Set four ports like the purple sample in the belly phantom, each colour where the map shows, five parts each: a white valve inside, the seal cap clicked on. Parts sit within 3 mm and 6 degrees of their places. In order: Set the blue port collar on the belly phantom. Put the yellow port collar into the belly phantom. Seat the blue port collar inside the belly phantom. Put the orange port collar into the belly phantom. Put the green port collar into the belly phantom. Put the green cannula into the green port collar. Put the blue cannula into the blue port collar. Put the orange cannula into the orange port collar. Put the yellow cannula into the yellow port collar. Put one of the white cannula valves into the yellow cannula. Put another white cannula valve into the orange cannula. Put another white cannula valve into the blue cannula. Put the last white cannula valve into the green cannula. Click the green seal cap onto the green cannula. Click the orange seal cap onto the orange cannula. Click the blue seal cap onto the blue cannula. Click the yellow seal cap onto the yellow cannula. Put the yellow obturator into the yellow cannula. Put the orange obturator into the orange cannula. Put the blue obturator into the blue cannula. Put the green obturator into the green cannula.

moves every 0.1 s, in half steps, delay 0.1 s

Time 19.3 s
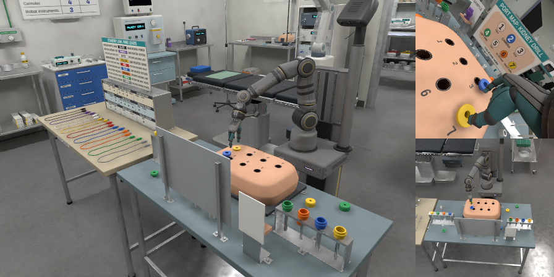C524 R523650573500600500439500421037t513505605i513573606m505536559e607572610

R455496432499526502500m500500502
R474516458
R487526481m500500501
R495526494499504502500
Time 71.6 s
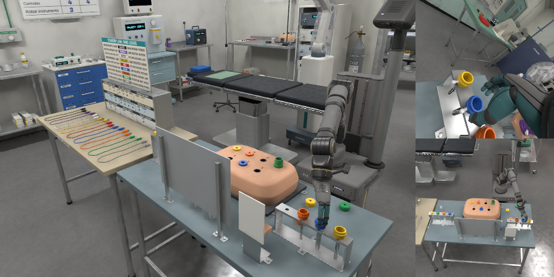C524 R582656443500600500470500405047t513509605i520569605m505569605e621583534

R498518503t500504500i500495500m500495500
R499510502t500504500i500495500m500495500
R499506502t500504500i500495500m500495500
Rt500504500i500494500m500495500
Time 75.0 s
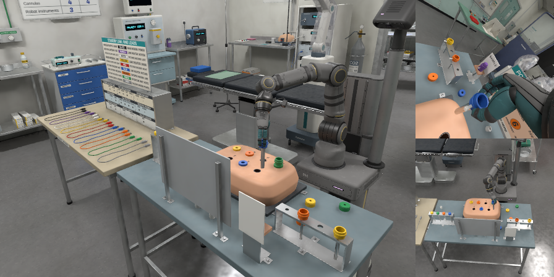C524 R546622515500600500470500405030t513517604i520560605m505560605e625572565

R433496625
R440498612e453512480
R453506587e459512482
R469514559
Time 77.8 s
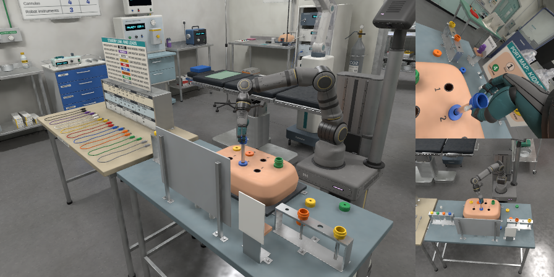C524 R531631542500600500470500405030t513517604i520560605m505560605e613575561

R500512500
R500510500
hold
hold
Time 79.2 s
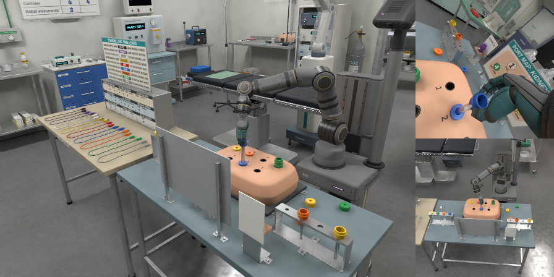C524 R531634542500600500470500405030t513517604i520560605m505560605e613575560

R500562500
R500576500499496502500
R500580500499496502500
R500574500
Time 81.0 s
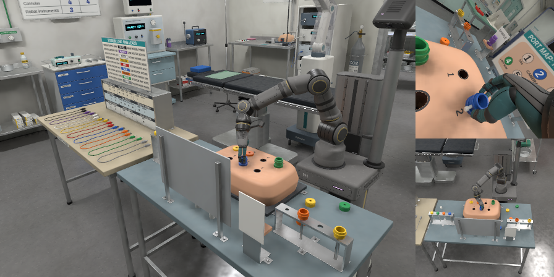C524 R531654542499600499473499404035t512515605i521562605m505562605e607578558

R509452477t500492500i500510500m500510500
R526458445500496500500
R542474412500494500500i499505500
R556488383500492500500
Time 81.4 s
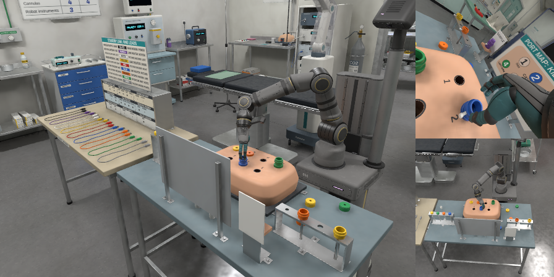C524 R533648539499600500473499404050t512508605i521571606m505571605e611576559

R563498370500490500500
R565502364500488500500
R566506362500488500500
R567508361500488500500
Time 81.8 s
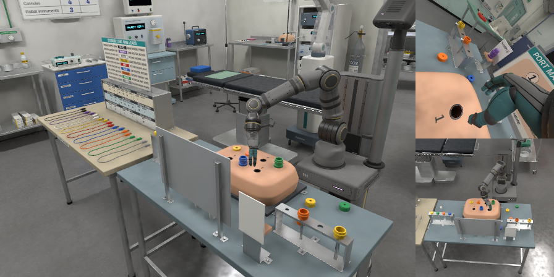C524 R541647521499600500478500403053t512506605i520572606m505572605e617574559

R567508361498488499500
R567506361498488499500
R567506361498490499500
R567508361500490500500e506510455
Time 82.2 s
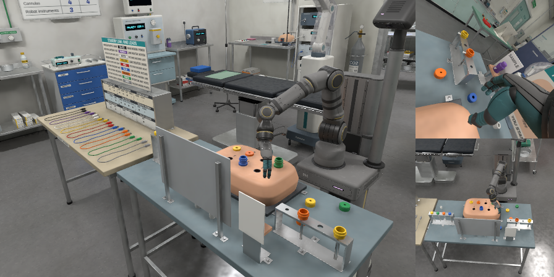C524 R551648499500600500484500401053t512506605i520572606m505572605e619574556

R569508362500488500500
R569508362500488500500
R568508364500488500500
R564508369498490499500
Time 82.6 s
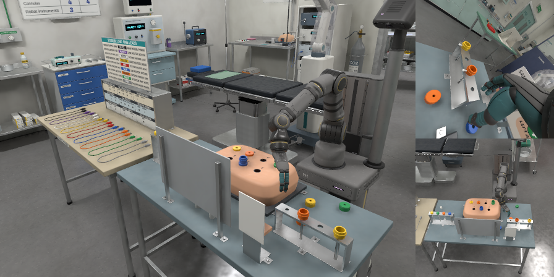C524 R561649478500600501490501401053t512506605i520572606m505572605e619576549

R559510379497492500500
R544514406
R533520435
R517522463
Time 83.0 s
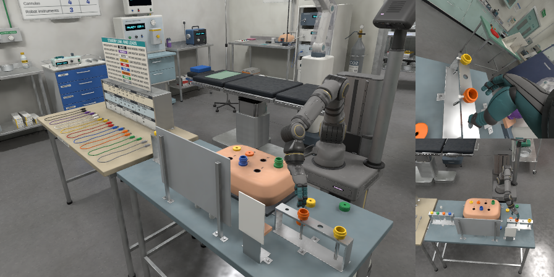C524 R570651459500600501495501400053t512506605i520572606m505572605e619580540

R507522483
R502518494
R500514500
hold
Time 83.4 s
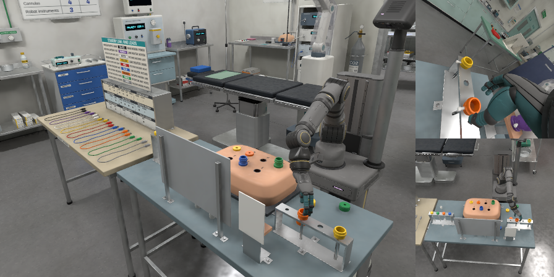C524 R572654454500600500495500400053t512506605i520572606m505572605e619582537

R499504502
hold
hold
hold
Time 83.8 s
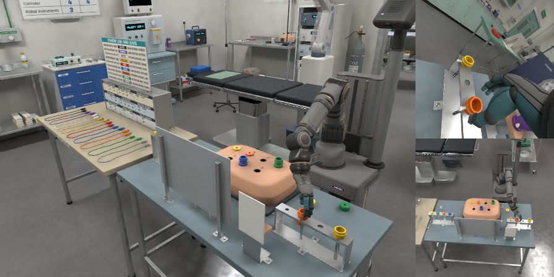C524 R572655454500600500495500400053t512506605i520572606m505572605e618582537

R498512503t500505500i500496500m500495500
R496524505
R496530505i500496500m500495500
R498528503t500504500i500496500m500495500
R499520502t500504500i500495500m500495500
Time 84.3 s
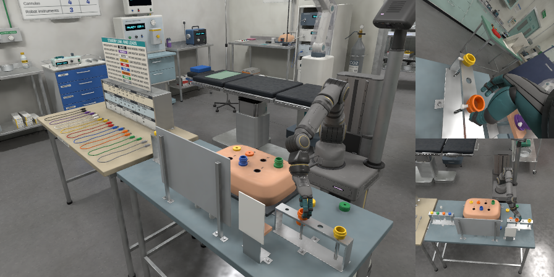C524 R572658454500600500495500400045t512510605i520569606m505568605e618582536

R499512502t500504500i500495500m500495500
Rt500504500i500494500m500495500
R499502502t500504500i500494500m500495500
Rt500505500i500494500m500499500
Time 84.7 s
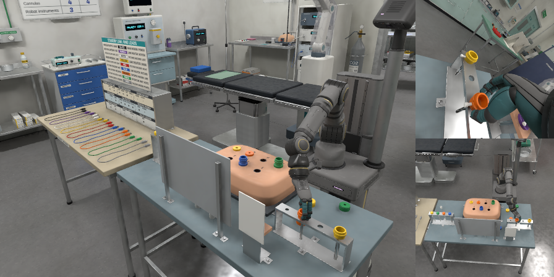C524 R572661454500600500495500400035t513514605i520563606m505562605e617583536

Rt500503499i500498499m500499499
Rt501510498i500496498m500496498
Rt501516497i499493498m500492498
R499494502t502517497i499492499m500492498
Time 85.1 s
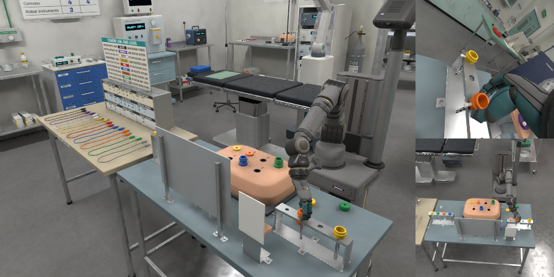C524 R572661454500600500495500400033t512515604i520560605m505561605e617583536

R499486502i499491499m500492498
R499468502t501514497i499492498m500493498
R499446502t500511498i499493499m500494499
R499414502
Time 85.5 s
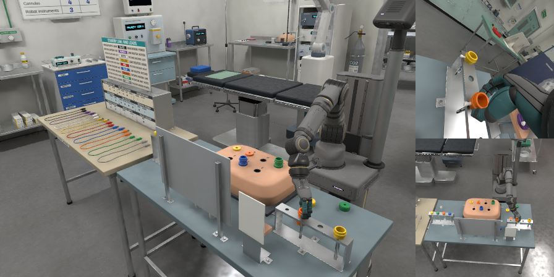C524 R572659455500600500495500400031t513516605i520560606m505560605e617582536

R499388502
R498380503501498498500m500494498
R496388512
R486416542
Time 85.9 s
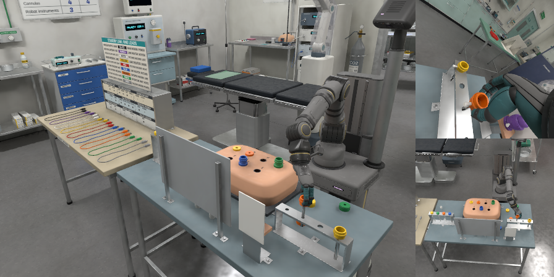C524 R572645455500600499495499400031t513516605i520560606m505560606e620580539

R476444577
R466464611
R460474632
R459480641t501514497i499493498
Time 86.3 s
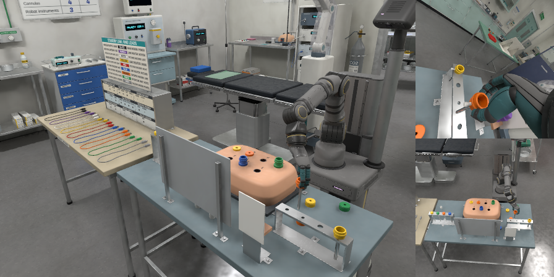C524 R569634463500600500496500400031t513516605i520560606m505560605e621577546

R459482644t501515497i499492498m500493498
R458482645t501517496i499491497m500492497
R457482647i499491498
R457482647
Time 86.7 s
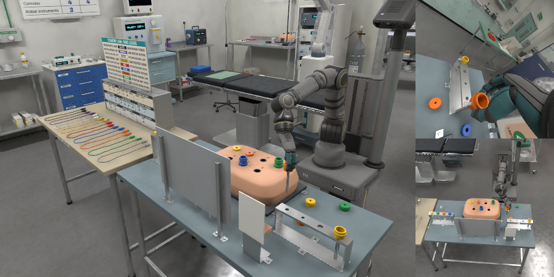C524 R564631485500600499496499400031t513516605i520560605m505559605e624573558

R457482647m500493498
R457482647
R455482646
R455482646
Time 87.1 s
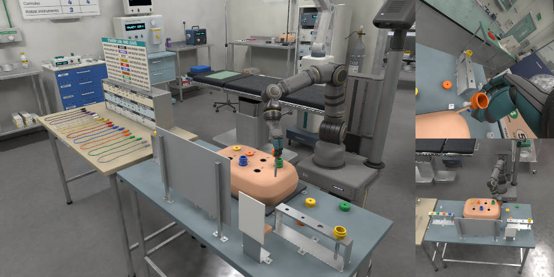C524 R557628507500600499496499400031t513516604i520560605m505559605e626572565

R455482646
R457482647
R457482647
R455482646
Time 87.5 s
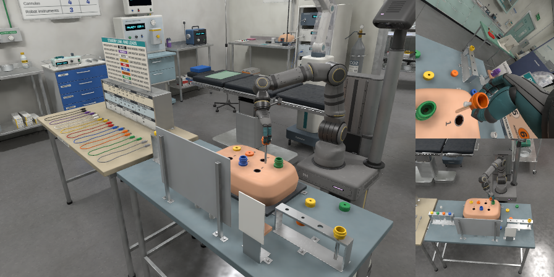C524 R551625530500600499496499400031t513516604i520560605m505559605e626572568

R456482644
R458484638e443512473
R462488626e437516474
R471498598e445516480
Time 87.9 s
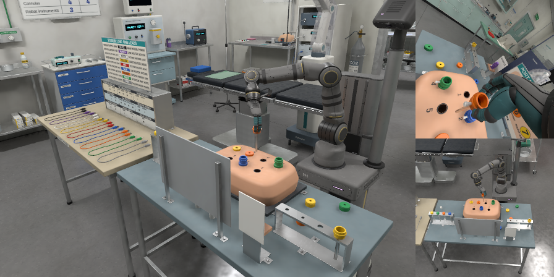C524 R545623552500600499496499400031t513516604i520560605m505559605e620573566

R480508567e459514488
R487518538
R494520518t501511498i499494499m500495499
R496518505
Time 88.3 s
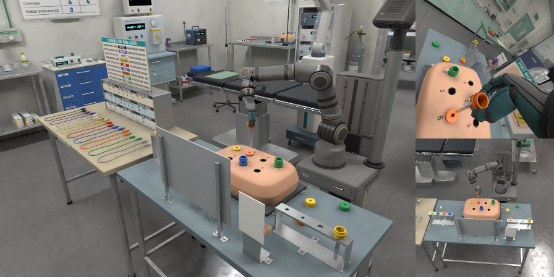C524 R542623565500600499496500400031t513516604i520560605m505559605e612575563

R499514502m500495498
hold
hold
R498502499
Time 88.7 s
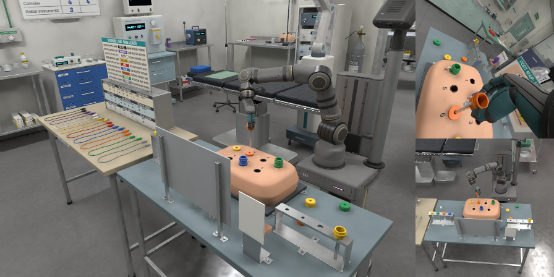C524 R541626566500600500496500400031t513516604i520560606m505560605e612576563

hold
hold
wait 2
R500504497
R498508496
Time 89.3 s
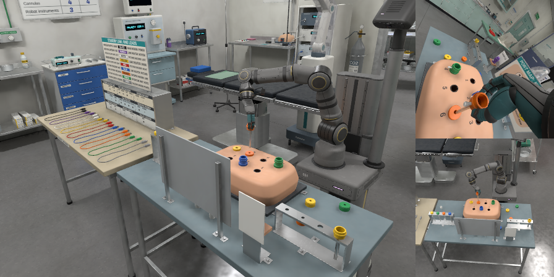C524 R541626566500600500496500400031t513516604i520560606m505560605e612576563

R498512493
R498512493
R498512493
R498512493
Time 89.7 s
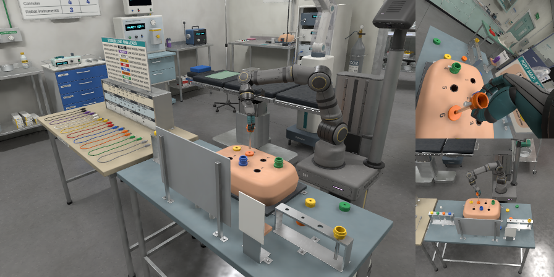C524 R541628565500600500496500400031t513516604i520560606m505560605e612576563

R496514495
R498514496
R498514496
R500514497
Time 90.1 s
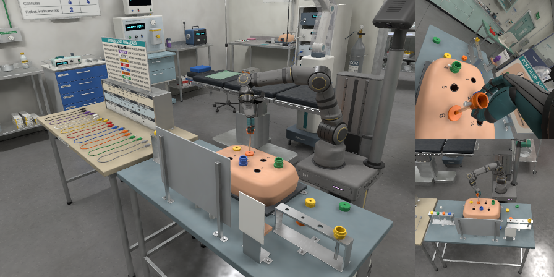C524 R541630564500600500496500400031t513516604i520560606m505560605e611576563

R500516497
R498516499
R498514499
R498514499
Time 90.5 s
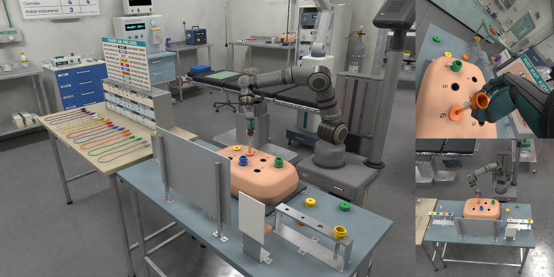C524 R541632564500600500496500400031t513516604i520560606m505560605e611576562

hold
R500506500
hold
hold
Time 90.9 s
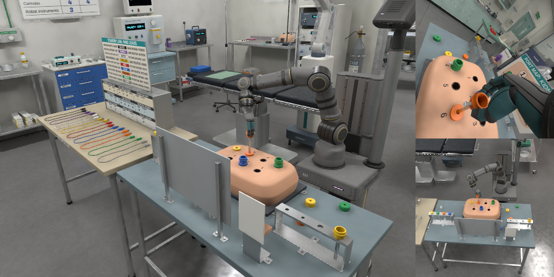C524 R541634564500600500496500400031t513516604i520560606m505560605e611576562

hold
R498510499
R497522500
R497544500500498500500
R498562503498496499500
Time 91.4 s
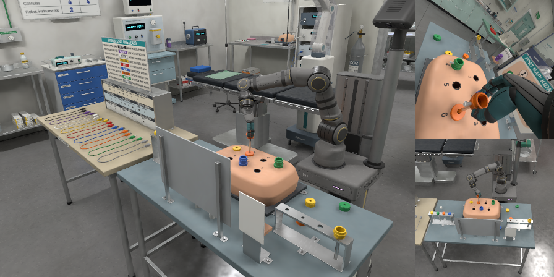C524 R541636564500600500496500400031t513516604i520560606m505560605e610576562

R499578502498494499500
R498582503498494499500
R499574502498494499500
R499560502
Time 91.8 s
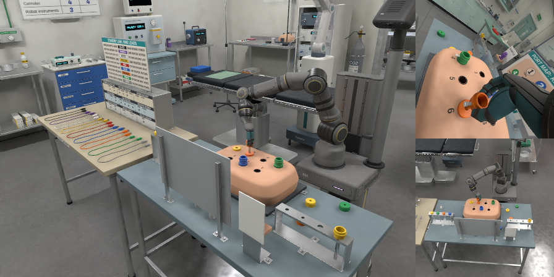C524 R541647564501600499499499400031t513516604i520560606m505560605e607578561

R500544500498496499500
R500530500
hold
hold
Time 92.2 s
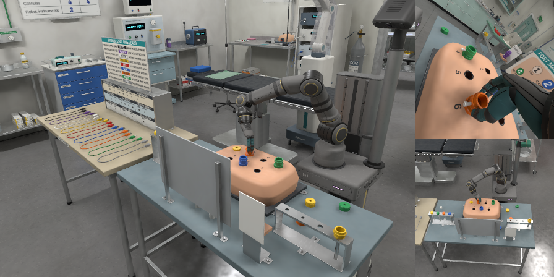C524 R541654564501600498501498400031t513516604i520560606m505560605e603580560

hold
hold
Rt500509499i500495499m500496499
Rt500503500i500498500m500499500
R498498499t500499500i500501500m500501500
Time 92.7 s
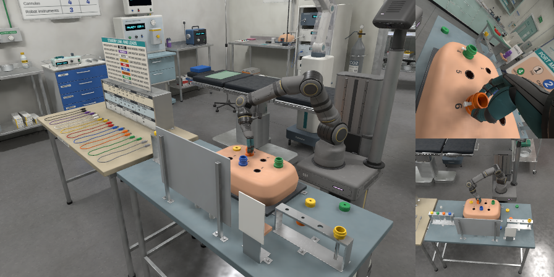C524 R541654564501600498501498400031t513516605i520560606m505560605e602580560

Rt500499500i500502500m500501500
R498488499t500499500i500502500m500502500e502500494
R501478498t500498500i500503500m500502500
R503460492t500495500i500506500m500506500
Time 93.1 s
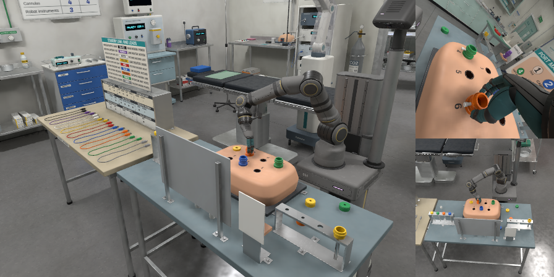C524 R540654564501600498501498400035t513514605i520562606m505562605e602580560

R509450482t500491500i500510500m500510500
R522456447500502500500t500493500
R535470412500504500500t500496500
R548486381500506500500
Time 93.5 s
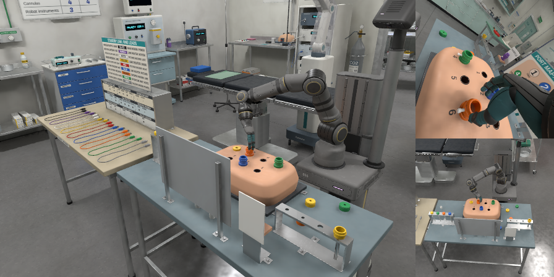C524 R541648562501600498501498400051t513507605i520571606m505570605e606578560

R555496367500508500500
R557500361500510500500
R559502359500510500500
R560504358500510500500
